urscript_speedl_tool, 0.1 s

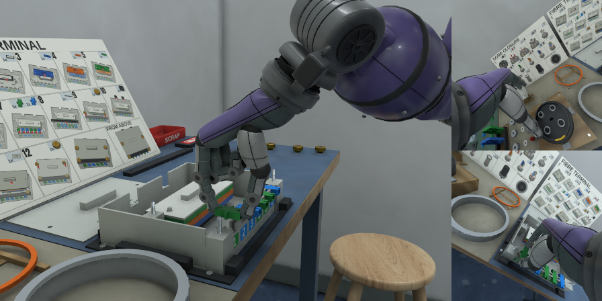R 4 176 428, 0 100 0, -91 0 42, 15, tips 15 27 124, 15 69 126, 7 44 63, -10 42 56. L -212 -10 151, 0 100 0, 91 0 -42, 96, tips 15 12 123, 21 -106 124, 4 -106 125, -13 -107 122. Base. Camera 245, 0 25 97, 100 1 0

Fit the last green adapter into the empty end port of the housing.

speedl(in_tool([0.001, 0.002, 0.004, 0.00, 0.00, 0.00]), a=5) # right
rq_move(255) # right
set_thumb([0.000, 0.000, 0.000]) # right
set_index([0.000, 0.000, 0.000]) # right
set_middle([0.000, 0.000, 0.000]) # right
set_ring([0.000, 0.000, 0.000]) # right
speedl(in_tool([0.000, 0.000, 0.000, 0.00, 0.00, 0.00]), a=5) # left
rq_move(0) # left
set_thumb([0.000, 0.000, 0.000]) # left
set_index([0.000, 0.000, 0.000]) # left
set_middle([0.000, 0.000, 0.000]) # left
set_ring([0.000, 0.000, 0.000]) # left
set_base([0.000, 0.000, 0.00])
